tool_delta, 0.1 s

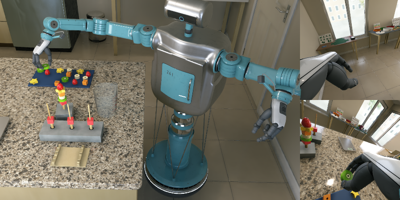R -533 832 1330, 11 99 -11, -69 0 -73, 32, tips 15 21 124, 22 67 125, 4 68 125. L 398 700 712, -49 87 -6, -12 0 99, 14, tips 15 -27 124, 15 -67 125, 7 -44 74. Base. Camera 991, 2 62 79, 100 -4 0

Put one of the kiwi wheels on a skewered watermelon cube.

R551514479501500497485t500507499i500496499m500498499 L500500500500500500501t500500500i500501500m500500500 B500500500
